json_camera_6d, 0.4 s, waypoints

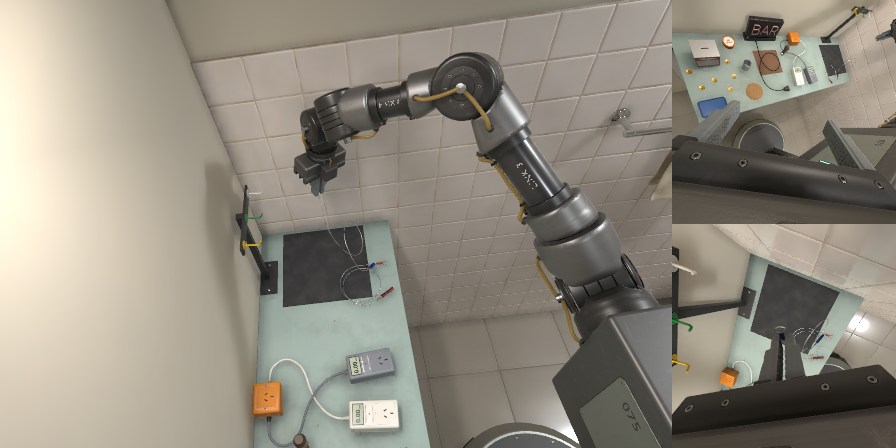R -44 -84 1039, -9 57 82, 79 -45 40, 5. L 237 470 345, -35 5 94, 40 -90 20, 110. Base. Camera 1065, -11 -61 -79
{"right": {"position": [-0.044, -0.084, 1.039], "rotation": [-0.601, -0.683, 0.415, 0.794, -0.454, 0.404], "gripper": 0.005}, "left": {"position": [0.237, 0.470, 0.345], "rotation": [-0.850, -0.439, -0.290, 0.397, -0.897, 0.196], "gripper": 0.110}, "base": [0.000, 0.000, 0.000]}

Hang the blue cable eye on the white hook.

{"right": {"position": [-0.093, -0.100, 1.047], "rotation": [-0.872, -0.477, 0.109, 0.433, -0.648, 0.626], "gripper": 0.000}, "left": {"position": [0.237, 0.470, 0.345], "rotation": [-0.850, -0.440, -0.290, 0.397, -0.897, 0.196], "gripper": 0.110}, "base": [0.000, 0.000, 0.000]}
